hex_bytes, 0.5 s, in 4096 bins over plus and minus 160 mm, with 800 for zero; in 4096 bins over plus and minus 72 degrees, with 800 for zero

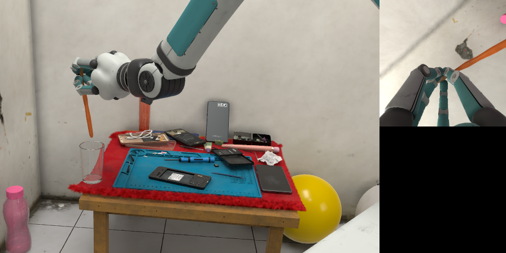R -224 201 942, -72 14 68, -69 -3 -73, 19, tips 0 -11 146, 8 -1 149, 10 16 147, -11 20 147, -9 -3 151. Camera 460, 2 31 95, 100 -6 0

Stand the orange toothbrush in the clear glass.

9F87F48708038417F2FA9800800800800800800800800800800800800800800800
